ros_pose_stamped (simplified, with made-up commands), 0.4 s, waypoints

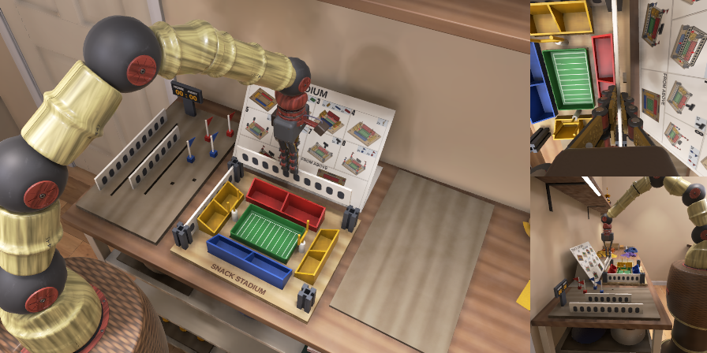R 636 -200 173, 0 -3 -100, 100 2 0, 5. Base. Camera -91 -569 1085, 55 34 -76, 51 -86 -1
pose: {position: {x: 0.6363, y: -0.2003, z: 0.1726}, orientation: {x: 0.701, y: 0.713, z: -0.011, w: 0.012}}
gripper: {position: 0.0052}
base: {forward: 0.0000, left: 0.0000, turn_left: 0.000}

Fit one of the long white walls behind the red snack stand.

pose: {position: {x: 0.6356, y: -0.1983, z: 0.1673}, orientation: {x: 0.697, y: 0.716, z: -0.015, w: 0.016}}
gripper: {position: 0.0000}
